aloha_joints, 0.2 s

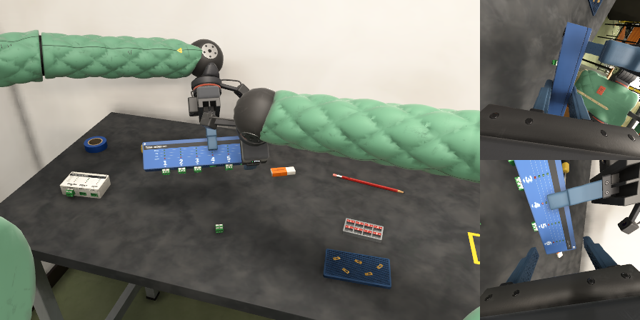R joints 123 44 -109 123 72 -56 154, 744 -66 162, 64 30 -71, 65 29 71, 80. L joints 117 25 -115 83 -21 93 -17, 746 14 144, -64 -29 -71, -64 -29 71, 28. Torso joints 452. Camera 14 -279 627, 80 25 -55, 29 -96 -1
[2.035, 0.432, -2.011, 1.447, -0.372, 1.631, -0.300, 0.25, 2.152, 0.768, -1.896, 2.141, 1.263, -0.975, 2.690, 0.73, 0.452]

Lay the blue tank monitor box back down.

[2.035, 0.431, -2.011, 1.446, -0.371, 1.634, -0.299, 0.00, 2.151, 0.766, -1.896, 2.142, 1.252, -0.978, 2.703, 0.73, 0.452]
